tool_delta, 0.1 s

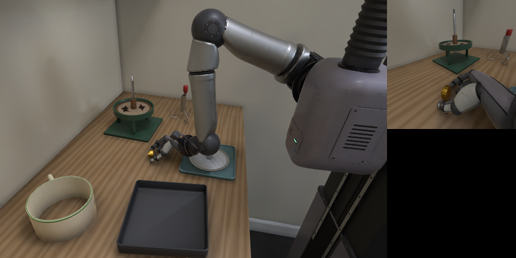R -97 485 620, -77 62 -18, -23 0 97, 24, tips 13 14 105, 13 65 105, 6 37 62, -8 34 55. Base. Camera 1359, 4 52 85, 100 -7 0

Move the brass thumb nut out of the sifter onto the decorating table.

R500500500500500500493t499505500i499495500m500500500r500500500 B500500500
